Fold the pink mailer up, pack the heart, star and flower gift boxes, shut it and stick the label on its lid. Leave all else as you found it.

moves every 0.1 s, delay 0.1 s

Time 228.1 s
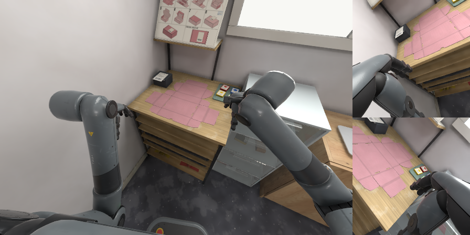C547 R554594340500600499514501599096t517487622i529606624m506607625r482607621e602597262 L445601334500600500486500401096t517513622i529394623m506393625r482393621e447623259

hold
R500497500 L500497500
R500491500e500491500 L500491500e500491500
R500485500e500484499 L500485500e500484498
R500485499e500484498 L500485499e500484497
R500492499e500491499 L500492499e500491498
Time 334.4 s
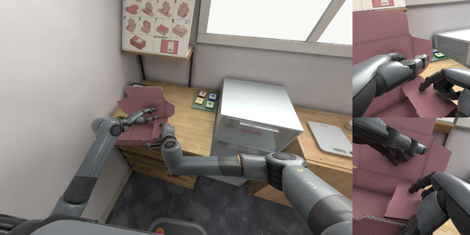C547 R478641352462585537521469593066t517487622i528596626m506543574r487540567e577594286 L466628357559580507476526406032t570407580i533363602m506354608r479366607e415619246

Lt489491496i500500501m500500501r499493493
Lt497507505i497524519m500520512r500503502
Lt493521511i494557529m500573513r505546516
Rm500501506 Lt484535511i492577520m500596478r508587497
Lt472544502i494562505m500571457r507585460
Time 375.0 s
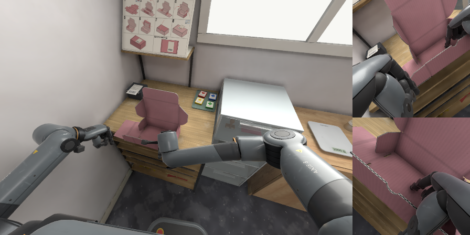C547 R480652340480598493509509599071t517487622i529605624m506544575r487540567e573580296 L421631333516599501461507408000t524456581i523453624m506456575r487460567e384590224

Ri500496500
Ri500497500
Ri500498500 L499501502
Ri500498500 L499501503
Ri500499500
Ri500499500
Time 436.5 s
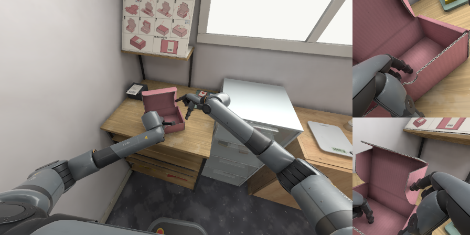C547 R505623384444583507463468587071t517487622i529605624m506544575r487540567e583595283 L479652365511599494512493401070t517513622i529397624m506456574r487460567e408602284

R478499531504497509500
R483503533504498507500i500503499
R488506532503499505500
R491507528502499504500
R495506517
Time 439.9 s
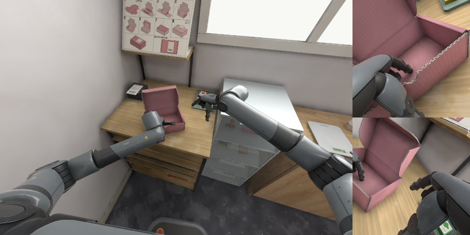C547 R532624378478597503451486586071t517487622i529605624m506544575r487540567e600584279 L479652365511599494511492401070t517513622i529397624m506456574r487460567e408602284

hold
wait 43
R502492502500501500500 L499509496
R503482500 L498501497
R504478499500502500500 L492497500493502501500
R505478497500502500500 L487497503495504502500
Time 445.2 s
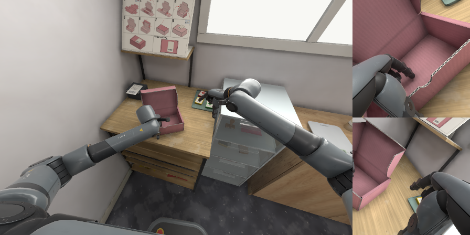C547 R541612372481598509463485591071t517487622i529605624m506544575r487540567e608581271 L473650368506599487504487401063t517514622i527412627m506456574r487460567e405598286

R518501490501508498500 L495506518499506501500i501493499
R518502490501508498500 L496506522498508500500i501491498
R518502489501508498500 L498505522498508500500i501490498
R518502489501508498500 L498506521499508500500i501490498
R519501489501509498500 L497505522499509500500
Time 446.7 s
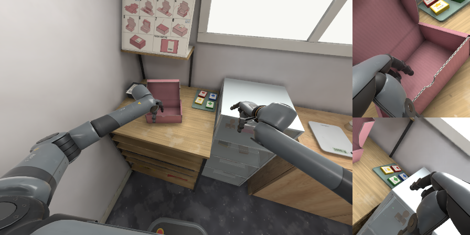C547 R571613352498598522506478597071t517487622i529605624m506544575r487540567e620581243 L471640388501599486473487405066t518512622i528403625m506456574r487460567e411587298

R518500487501508498500e505494485 L491469472510505498500t499501500i500494498
R517500488501508498500e504495485 L485485471514507497500i500497499
R517501488501508498500 L483495470517508496500
R517501489501508498500 L484498471516507497500
R510501493501505499500 L491499481510505498500
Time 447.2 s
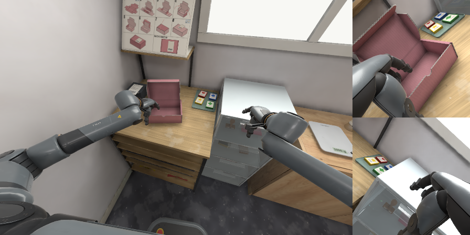C547 R582613345505597525521475594071t517487622i529605624m506544575r487540567e623578233 L464629373506599513462514409071t517513621i529395623m506456574r487460567e390585278

R504501498 L498500493
hold
L500501501
hold
hold
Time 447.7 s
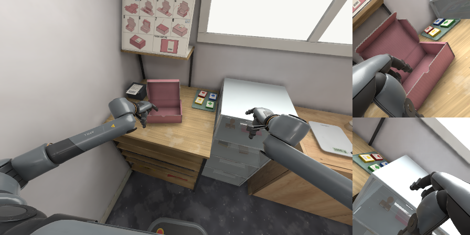C547 R583613345506597525522474594071t517487622i529605624m506544575r487540567e623578232 L463629371507598516460517410071t517513622i529395624m506456574r487460567e388585275

R500499499
R500498498 L500499499
R500498497 L499499498
L499499498
hold
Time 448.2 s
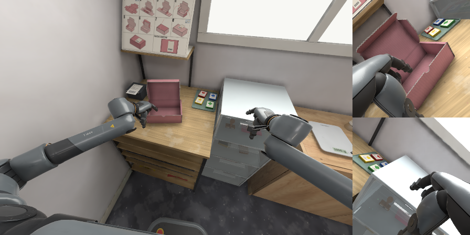C547 R583612344506597525522474594071t517487622i529605624m506544575r487540567e623577231 L463628371507598516460517410071t517513622i529395624m506456574r487460567e388585275

hold
hold
hold
B506500507
B518500521
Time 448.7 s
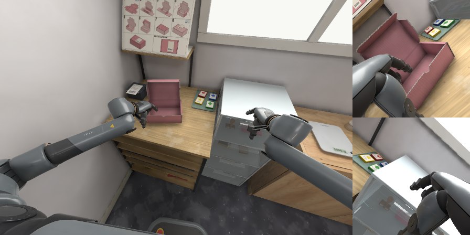C547 R583612344506597525522474594071t517487622i529605624m506544575r487540567e623577232 L463628371507598516460518410071t517513622i529395624m506456574r487460567e388585276

R499501503 B533501542
L499504504 B546503563
R498503506 B554505573
L497502502 B555505572
B550505564
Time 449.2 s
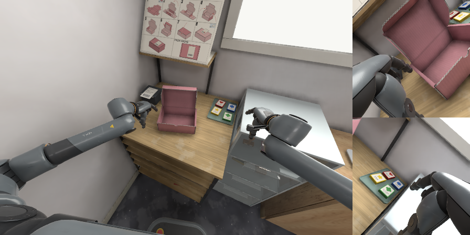C547 R583613344506597525522474594071t517487622i529605624m506544575r487540567e623578231 L462629370507599516460517410071t517513622i529395624m506456574r487460567e387584274

B540504551
B526503533
L501498498
R502497495 L502497497
hold
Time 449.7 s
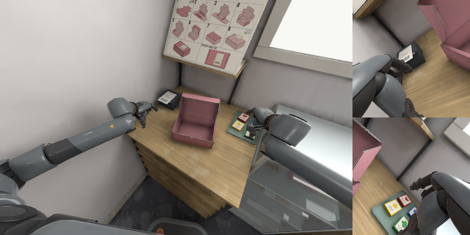C547 R583612344506597525522474594071t517487622i529605624m506544575r487540567e623577231 L463628370507599516460517410071t517513622i529395624m506456574r487460567e388585275

hold
L500502502
hold
R499500500
hold
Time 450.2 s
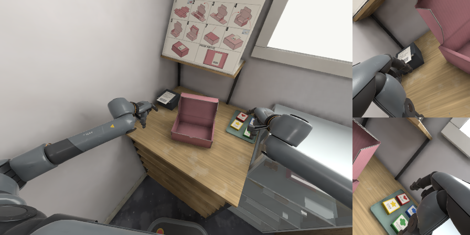C547 R583612344506597525522474594071t517487622i529605624m506544575r487540567e623577231 L463628370507599516460517410071t517513622i529395624m506456574r487460567e388585275

hold
hold
B500500500
hold
hold
hold
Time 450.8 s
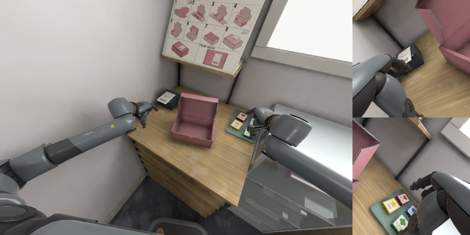C547 R583612344506597525522474594071t517487622i529605624m506544575r487540567e623577231 L463628371507598516460517410071t517513622i529395624m506456574r487460567e388585275

hold
hold
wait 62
R502504508500493499500t500504501i500497501
R505509515499486498500t500509501i499491501
R507511518499483497500t500510501i499489501
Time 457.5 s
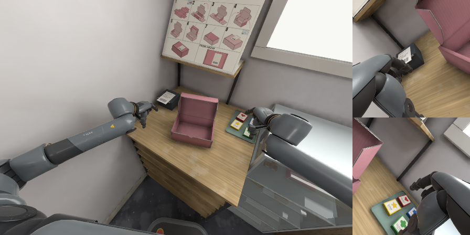C547 R584614347505597525512475596064t517492623i529601625m506544575r487540567e624576233 L463628371507598516460517410071t517513622i529395624m506456574r487460567e388585275

R507510519499483497500t500512501i499488500
R507510519499483498500t500506500
R507510518500482498500t500511501i499492501m500500499r500500499
R507510518500483498500t500502500i500498500m500500501r500500499
R507510519500483498500t500503500i500497500m500500501
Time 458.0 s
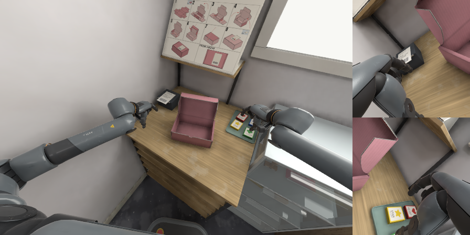C547 R587620357501597524479477595043t517506624i527587626m506544575r487540566e625570239 L463628371507598516460517410071t517513622i529395624m506456574r487460567e388585275

R507510519499483498500t501515499i499485499m500500498r500500498
R507509518499483497500t500500499i500499500m500500499r500500501
R507509518500484497500t499498500
R508510518500484498500m500500501
R508511519499483498500t500498500
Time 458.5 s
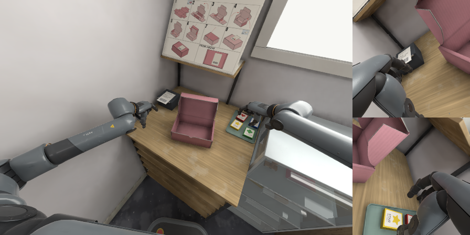C547 R591626367498597523450479584040t517508624i527585625m506544574r487540567e623565251 L463628371507598516460517410071t517513622i529395624m506456574r487460567e388585275

R506511519499483497500t500499500
R503515519498483496500
R501521518497485496500
R497527515497490496500
R495529510497496495500
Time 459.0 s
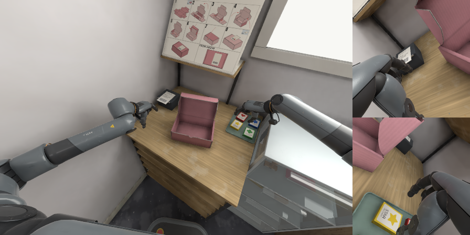C547 R592636377497598518427486567042t516507624i527585625m506544575r487540567e614572267 L463628371507598516460517410071t517513622i529395624m506456574r487460567e388585275

R496519505498499496500
R499506501
hold
hold
R500500500
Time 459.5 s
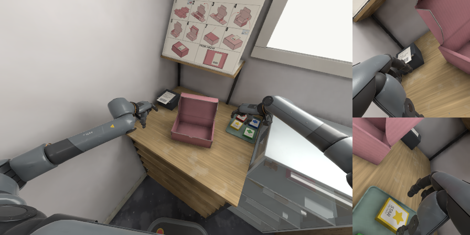C547 R591641378501599516426489567042t516507624i527585625m506544575r487540567e612574270 L463628371507598516460517410071t517513622i529395624m506456574r487460567e388585275

hold
hold
R501500501
hold
R500500500
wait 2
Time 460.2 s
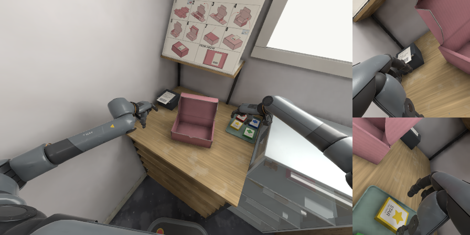C547 R591642378501599516426489567042t516507624i527585625m506544575r487540567e611574270 L463628371507598516460517410071t517513622i529395624m506456574r487460567e388585275

hold
hold
hold
hold
hold
hold
hold
hold
hold
hold
hold
hold
hold
hold
R500500500
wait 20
R500511502493500502500
R499521504487499504500
R497523503489499502500
R498519501494500499500
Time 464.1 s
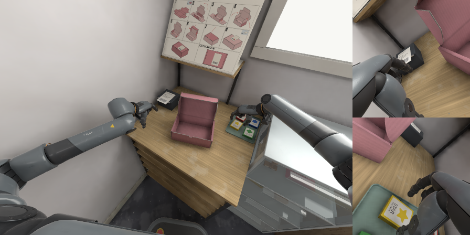C547 R591647379497600505426494567042t516507624i527585625m506544575r487540567e604577279 L463628371507598516460517410071t517513622i529395624m506456574r487460567e388585275

R500511500
R501503499
hold
hold
hold
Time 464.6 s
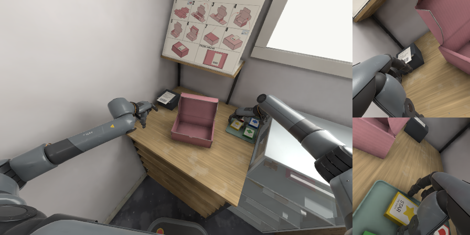C547 R591651379498600502426497567042t516507624i527586625m506544575r487540567e602577280 L463628371507598516460517410071t517513622i529395624m506456574r487460567e388585275

R500500500i500498500
R500499500t500506500i499493500
R501499500t500510500i499489500
Rt500510500i499490500
Rt500497500i500499500
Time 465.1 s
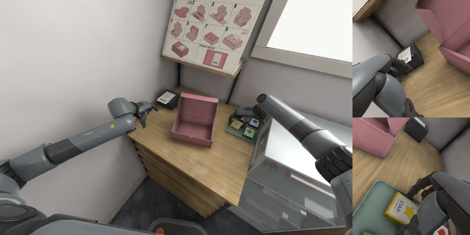C547 R591651379498600502426497567033t516513624i527581625m506544575r487540567e602577280 L463628371507598516460517410071t517513622i529395624m506456574r487460567e388585275

Rt501499500i500497499m500500499r500500499
Rt501504500i500493499m500500497r500500497
R500500500t501507499i500491499
Rt500510499i499488499m500500497r500500497
Rt500510499i499488499m500500497r500500497
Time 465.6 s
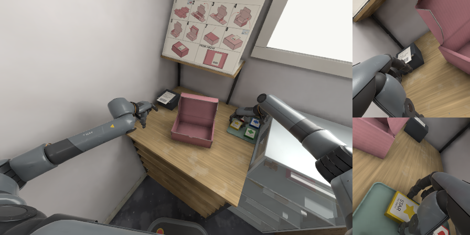C547 R591651379498600502426498567030t517514624i526579625m506544572r487540564e602577280 L463628371507598516460517410071t517513622i529395624m506456574r487460567e388585275

Ri499488498m500500497r500500497
Rt502509499m500500497r500500497
Rm500500497r500500497
Rm500500497
Rm500500497r500501498
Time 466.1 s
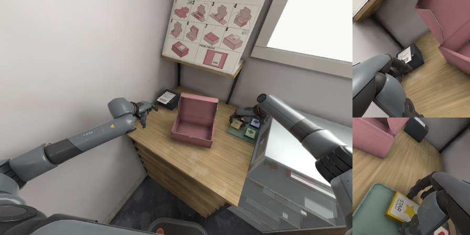C547 R591651379498600502426498567030t516515624i526578625m506544567r487540559e602577280 L463628371507598516460517410071t517513622i529395624m506456574r487460567e388585275

hold
R501491498502500502500e508494495
R502473495505501505500m500501498r500501499
R500464491506506506500
R495469485505512505500
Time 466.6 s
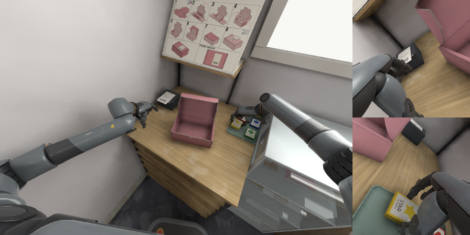C547 R591644378494600506428491569030t516514623i526577625m506545564r487542558e610574273 L463629370507599516460517410071t517513622i529395624m506456574r487460567e388585275

R490479481504516503500
R487487480502518502500
R486492480501519502500
R485493480501519501500
R484493480500519501500
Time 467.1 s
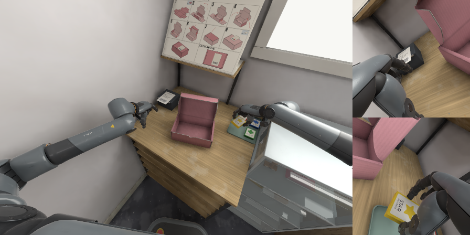C547 R587635369494599513450486586030t516514623i526577625m506545563r487542557e620567259 L463629371507598516460517410071t517513622i529395624m506456574r487460567e388585275

R485493481501519502500
R486493481501519501500
R487493481501519500500
R485492481501519500500
R482492480501519501500
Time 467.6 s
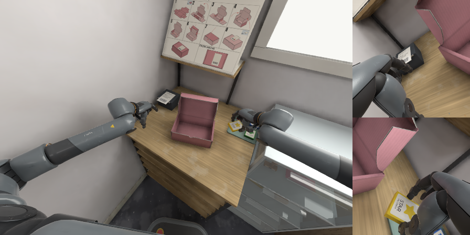C547 R579631358498599516484484597030t516514623i526577625m506545563r487542557e623572247 L463628371507598516460517410071t517513622i529395624m506456574r487460567e388585275

R477492477502519500500
R470493473503517500500e493521496
R462493471503514500500e490523501
R456494472504510499500e486527505
R452496478504507499500e480530513
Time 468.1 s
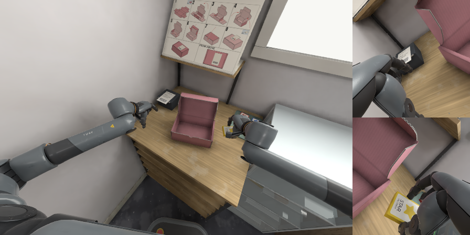C547 R562625343503598521517478596030t516514623i526577625m506545563r487542557e618586244 L463628371507598516460517410071t517513622i529395624m506456574r487460567e388585275

R449498488503505499500
R448500500501503499500
R448501512500502499500
R449501519e459517542
R449500520500501500500e458511541
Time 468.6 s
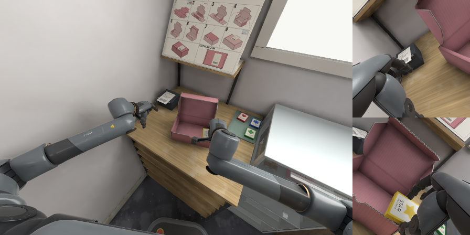C547 R534625342507597525524474593030t516514623i526577625m506545563r487542557e599601261 L463628371507598516460517410071t517513622i529395624m506456574r487460567e388585275

R450500520500502501500e456508537
R450500520500502501500e454505533
R459500516500501500500e462501525
R479500507t503510499r500501499
R496500501
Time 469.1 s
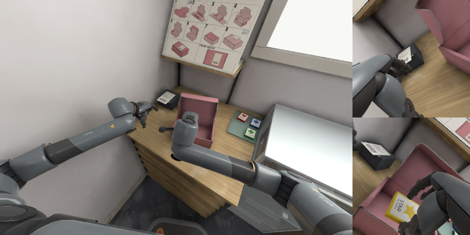C547 R510625352508597525527474593030t516514624i526577625m506545563r487542557e579603276 L463628370507598516460517410071t517513622i529395624m506456574r487460567e388585275

hold
hold
hold
hold
hold
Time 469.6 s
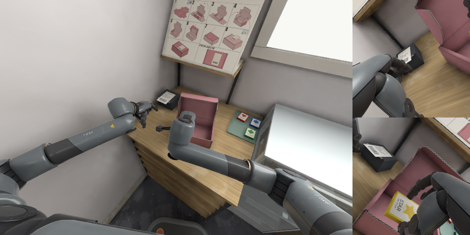C547 R510625352507597525527474593030t517514624i526577625m506545563r486543556e579603276 L463628371507598516460517410071t517513622i529395624m506456574r487460567e388585275

hold
hold
hold
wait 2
R503506515497500501500
R506514530494500502500
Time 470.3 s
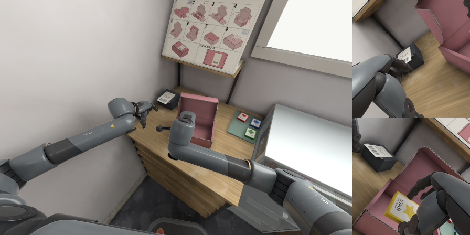C547 R510625353507597524527475593030t517514624i526577625m506545563r486543556e579602277 L463628371507598516460517410071t517513622i529395624m506456574r487460567e388585275

R506521532492500503500
R505527526491500503500
R504532517490500503500t500510499i499490499e493497505
R503534510490500503500e493499503
R502532506493500502500e494502501
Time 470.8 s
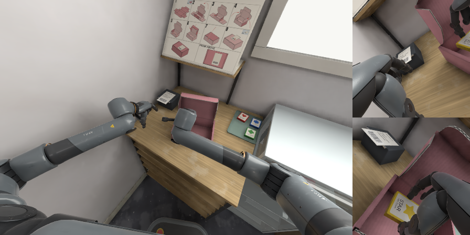C547 R513640366503600507528492596030t517514624i526577625m506545563r486543556e574601280 L463628371507598516460517410071t517513622i529395624m506456574r487460567e388585275

R501527504495500502500
R501521502
R501516501499500501500
R500510500
hold
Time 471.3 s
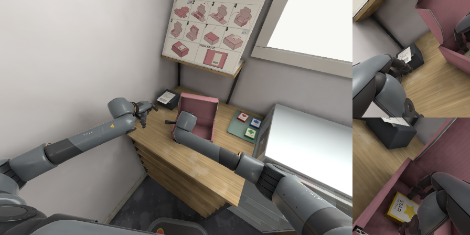C547 R513651367500600501528500596030t516514623i526577625m506545563r486543556e572602280 L463628371507598516460517410071t517513622i529395624m506456574r487460567e388585275

Rt503511499
hold
hold
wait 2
R500500501500500500500
hold
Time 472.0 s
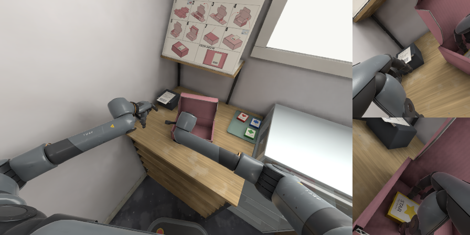C547 R513651367500600501528499596030t516514623i526577625m506545563r486543556e572602280 L463628371507598516460517410071t517513622i529395624m506456574r487460567e388585275

hold
hold
hold
R500500500
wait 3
Rt502506499i499494499
Rt500501500i500499500
Rt500499500i500501500
Rt500499500i500501500
Rt500498500i500502500
Rt500498500i500503500
Rt500493500i501508500m500499503r500499503
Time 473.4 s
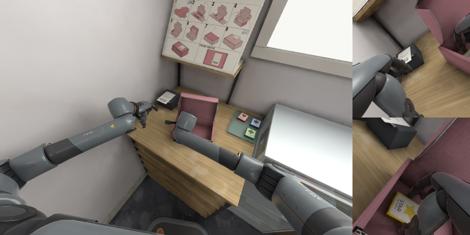C547 R513651367500600501528499596034t516512623i526579625m506545563r486543556e572602280 L463628371507598516460517410071t517513622i529395624m506456574r487460567e388585275

Rt500489500i501512500m500498507r500498506
Rt500488500i501512500m500499509r500497507
Rr500499506
Rm500501505r500500504
Rt501499500r500500503
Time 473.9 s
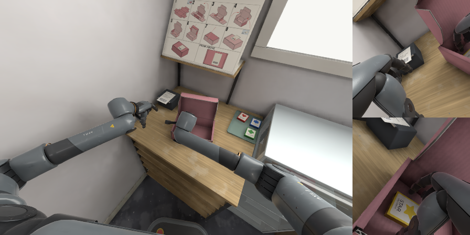C547 R513651367500600501528499596054t516498623i528594625m506543572r487540564e572602280 L463628371507598516460517410071t517513622i529395624m506456574r487460567e388585275

hold
hold
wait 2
R500494499
R500479497503500499500
R499466494506500498500
